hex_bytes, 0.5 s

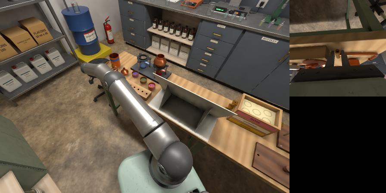R -285 684 729, 40 77 50, -80 3 60, 20. Base. Head -21 53. Camera 704, 0 80 60, 100 0 0

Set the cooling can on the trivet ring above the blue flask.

56CA0C61464870566ED27800800800800800
